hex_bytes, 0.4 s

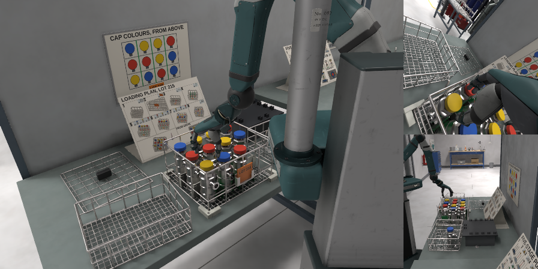R -10 497 828, 2 100 5, -86 -1 51, 58, tips 15 10 125, 24 83 126, 6 83 125. Base. Camera 1443, -3 46 89, 100 6 0

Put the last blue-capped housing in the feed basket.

4E874F72A80078A93F65C800800800800800800800800800800800800
